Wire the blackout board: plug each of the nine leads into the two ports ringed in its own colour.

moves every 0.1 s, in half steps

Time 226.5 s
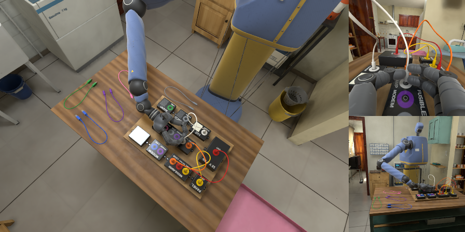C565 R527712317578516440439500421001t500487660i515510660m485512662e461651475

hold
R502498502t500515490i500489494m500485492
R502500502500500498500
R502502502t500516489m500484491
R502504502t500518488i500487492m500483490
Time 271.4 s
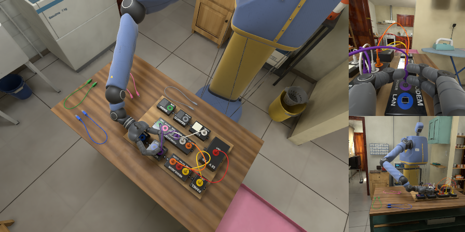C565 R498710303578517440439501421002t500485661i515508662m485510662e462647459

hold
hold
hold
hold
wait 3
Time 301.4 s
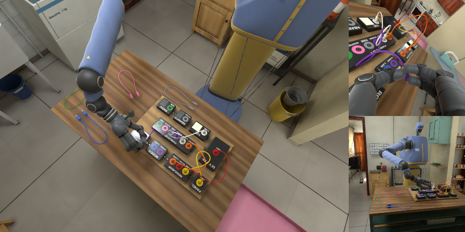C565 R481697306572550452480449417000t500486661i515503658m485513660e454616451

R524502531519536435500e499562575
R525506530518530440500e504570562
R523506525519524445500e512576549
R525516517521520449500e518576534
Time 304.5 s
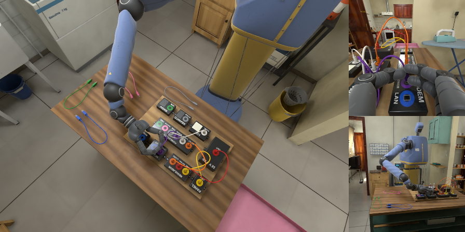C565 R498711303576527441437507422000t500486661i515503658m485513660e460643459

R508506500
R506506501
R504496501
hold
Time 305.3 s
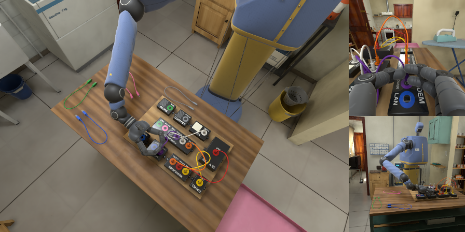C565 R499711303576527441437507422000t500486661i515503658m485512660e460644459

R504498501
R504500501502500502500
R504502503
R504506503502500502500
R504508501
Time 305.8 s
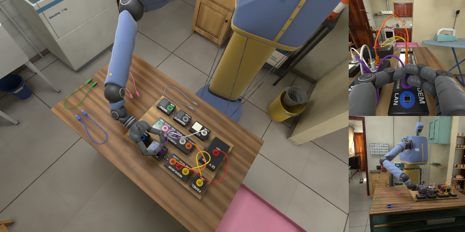C565 R499712303576529441437506422000t500486661i515503658m485512659e460643459

R504512501
R502518502
R502522502
R504526501
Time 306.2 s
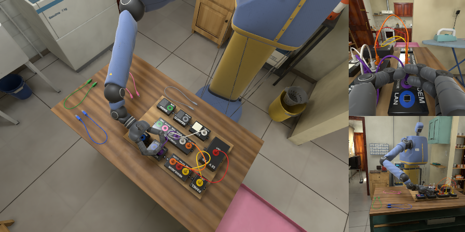C565 R499712303576529441437506422000t500486661i515502657m485512659e461643458

R504532501
R504536501
R502500498500500500500
R502498498502500500500
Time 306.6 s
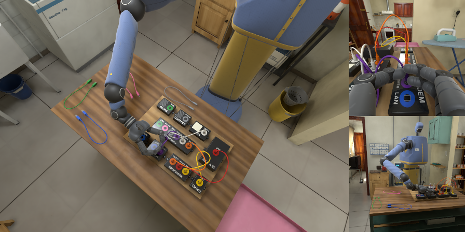C565 R499712303576528441437506422000t500486660i515502656m485512659e461644458

hold
hold
hold
R505500505
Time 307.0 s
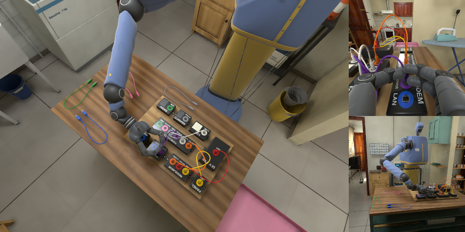C565 R498712302576529441437507422000t500486661i515502657m485512659e460643458

hold
R505496503
R505494505
R507494507496500497500t500521485i500492495m500484493
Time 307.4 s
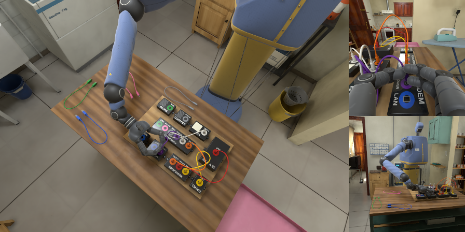C565 R499712302576529441437506422000t500486661i515502657m485512659e460643459

R506496509493500493500t500517488i500494496m500486494
R506502509t500517489i500494497m500487495
R503506505496500497500
R504506501t500517488
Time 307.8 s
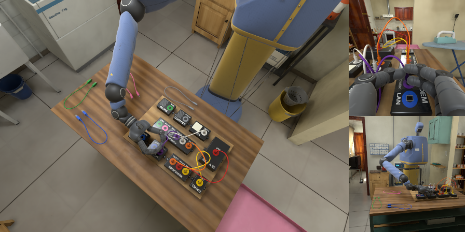C565 R499712304577524441438506422000t500486661i515502658m485512660e461646460

R504510501t500519487i500492496m500485493
R504514501t500520485i500491494m500484492
R504516501t500522484i500490494m500482491
R504522501t500523483i500490493
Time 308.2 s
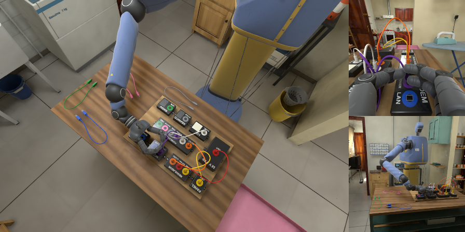C565 R499712304577523440438505422000t500486661i515502658m485511660e461646460

R504526499
R504530499
R506534499
R502500498500500500500
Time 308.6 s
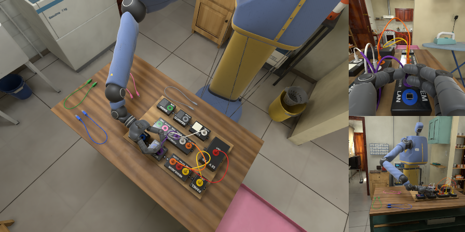C565 R499712304577523440438505422000t500486661i515501657m485510659e462647460

R505498495502500500500
Rt500519486i500488495m500494497
Rt500516488i500489496m500495498
Rt500514490i500491497m500496499
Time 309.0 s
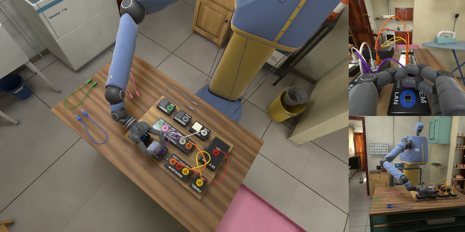C565 R499713303577524441438506422000t500490660i515504657m485501656e461647460

Rt500512491i500492497m500498499
Rt500510493i500494498m500499500
Rt500508494i500495499m500501501
R504492501t500506496i500497500m500502502
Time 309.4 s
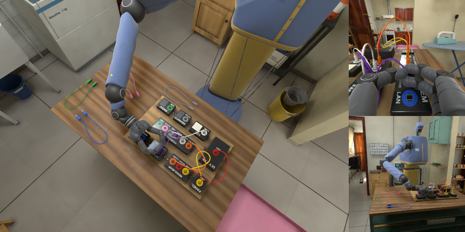C565 R499712304577524441438506422000t500490660i515504658m485501656e461647460

R504478503502500502500t500505496i500498500m500503502
R496460511504500509500
R480444527512498519500i500497499
R459446551523500527500
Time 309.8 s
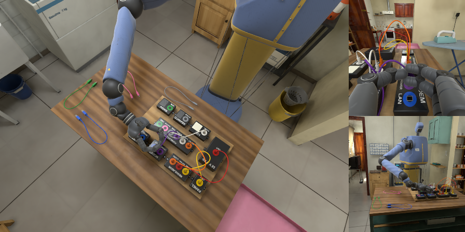C565 R497706306575531442438505422000t500491660i515505660m485503657e458640464

R438464573532504533500t500505496i500496499m500500501e460402537
R422482594538508536500t500506496i500496498
R409492606541512537500i500495498m500499501
R404496611541516537500t500507495m500499500
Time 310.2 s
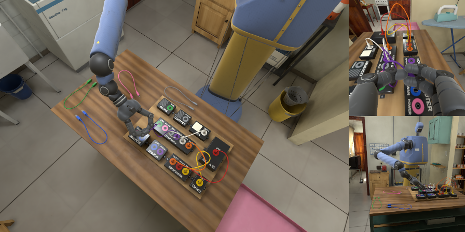C565 R481702325560562450431508428000t500491660i515505660m485503658e450621476

R403496613539516539500e484430550
R409498608539516539500t500508495m500498500
R422502592537516538500t500506496i500496498m500500501
R445522568539512539500t500504497i500497499m500501501
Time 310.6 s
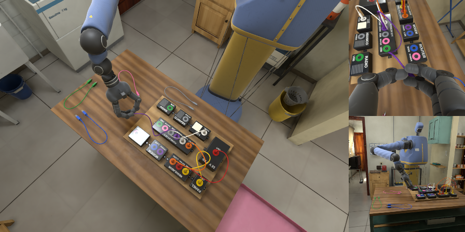C565 R461703347534586463421506440000t500491660i515505660m485503658e448609485

R465546544543504541500
R484568519545498542500
R497582505543494539500e515514366
R504576501535494530500e517502379
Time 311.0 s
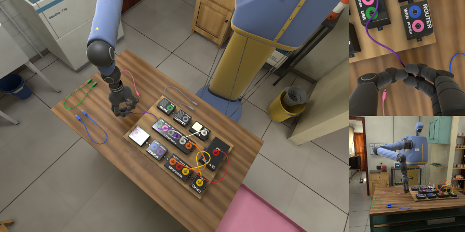C565 R454717354508599490419501441000t500491660i515505660m485503658e449609468

R504552501523496519500e514496421
R504526503e509502457
R504510503503500505500
hold
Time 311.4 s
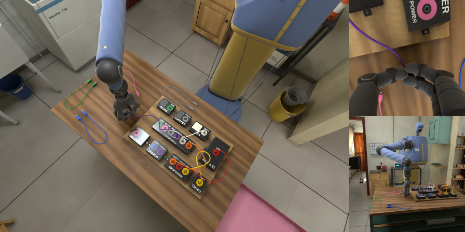C565 R454725355500600500420500440000t500491660i515505660m485503658e450609459

hold
hold
hold
hold
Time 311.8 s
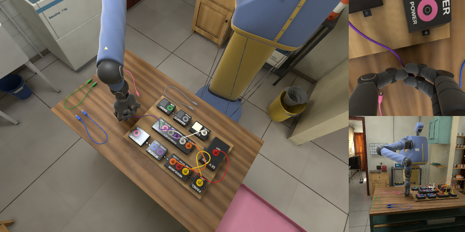C565 R454725354500600500420500440000t500491660i515505660m485503658e451609458

hold
R502496502
R501496504
hold
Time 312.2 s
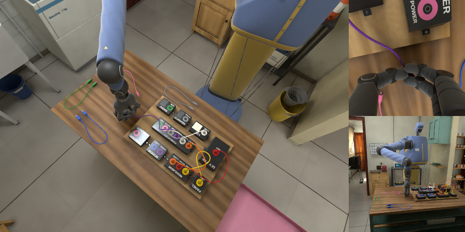C565 R454725355500600500420500440000t500491660i515505660m485503658e450609458

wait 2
R500498502
R497498505
R494500507
R494500507
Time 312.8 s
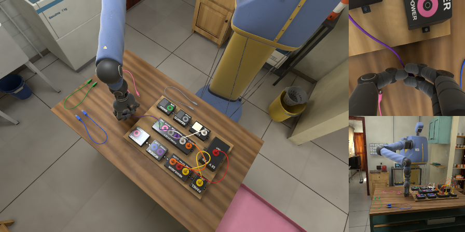C565 R453725355500600500420500440000t500491660i515505660m485503658e450609459

R494502507
R494502507
R494502509
R494500509
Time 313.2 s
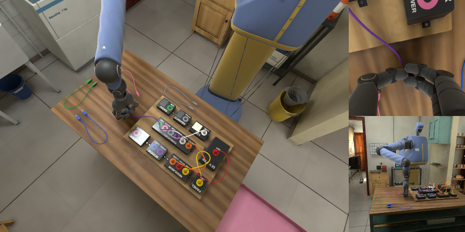C565 R451727357500600500420500440000t500491660i515505660m485503658e450609460

R494502507
R497502505
R497504505
R499504504
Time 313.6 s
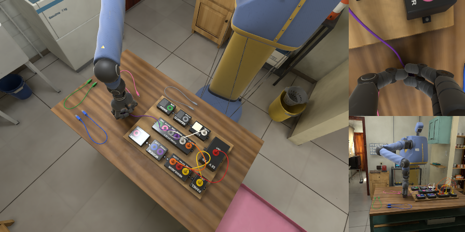C565 R450728358500600500420500440000t500491660i515505660m485503658e450610461

R502506502
hold
R502496500
R502496502
